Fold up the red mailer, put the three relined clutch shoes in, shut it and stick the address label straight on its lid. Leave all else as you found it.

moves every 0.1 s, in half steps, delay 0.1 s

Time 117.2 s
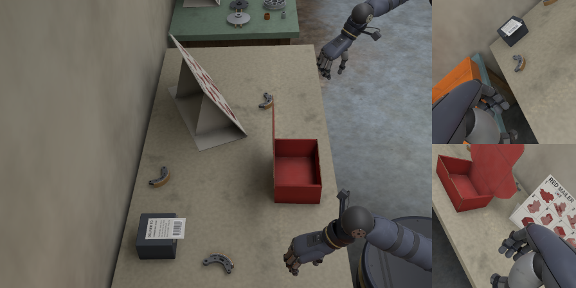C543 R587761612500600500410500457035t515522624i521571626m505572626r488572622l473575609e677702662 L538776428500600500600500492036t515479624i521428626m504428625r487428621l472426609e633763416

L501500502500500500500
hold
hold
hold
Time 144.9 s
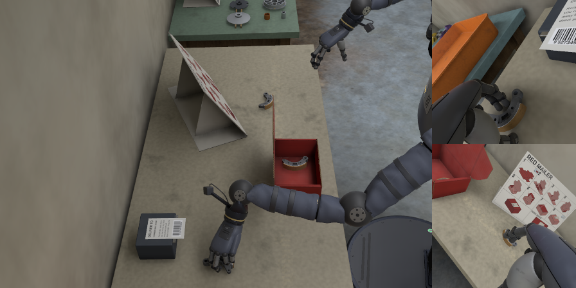C543 R586761630500600500404500473096t515488623i524606624m506606625r490540567l479539559e684702663 L483807454500600500551500586043t515482624i524424625m506424625r490459566l478461560e575760457

Lt500496500i500505500m500505500
Lt500496500i500505500m500505500
Lt500496500i500505500m500505500
Lt500496500i500501500m500505500
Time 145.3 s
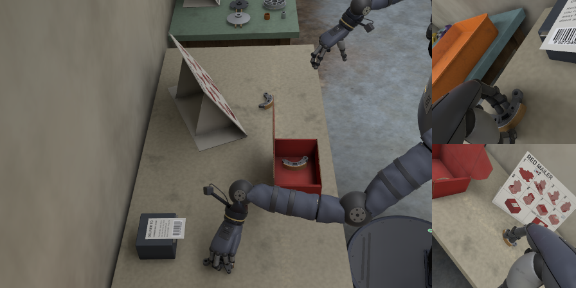C543 R586761630500600500404500473096t515488623i524606624m506606625r490540567l479539559e684702663 L483807454500600500551500586030t515476624i524430626m506431625r490459566l478461560e575760457

Lt500501500i500499500m500505500
Lt501495499i500504499m500502499
Lt501484496i499509498m500506497r500500498l501500498
Lt501482495i499509498r500500497
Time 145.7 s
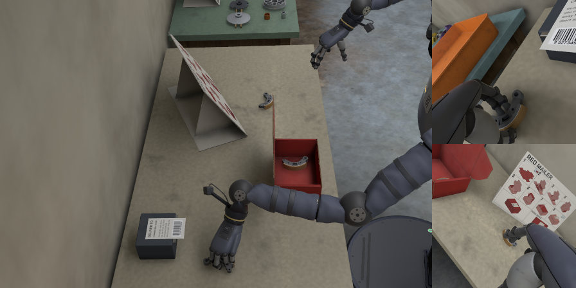C543 R586761630500600500404500473096t515488623i524606624m506606625r490540567l479539559e684702663 L483807454500600500551500586027t515475625i524432625m506435626r490459566l478461560e575760457

Lt502481495i499509498m500507497l501500497
Lt502481494i499510497m499508496r500500497
Lt503480494i499511497m499510496r500500497l500500498
Lt503479493l500500498
Lr500500497l500500498
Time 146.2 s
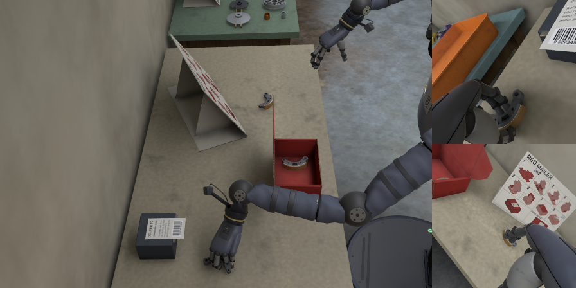C543 R586761630500600500404500473096t515488623i524606624m506606625r490540567l479539559e684702663 L483807454500600500551500586023t515473624i524434625m506435625r490460562l479461556e575760457

Lt503478493i498511497m500510496l500499498
Li498512497m500511496r499499497l500499498
L500498500t503477493l500499498
L500492500m499511496l500499498
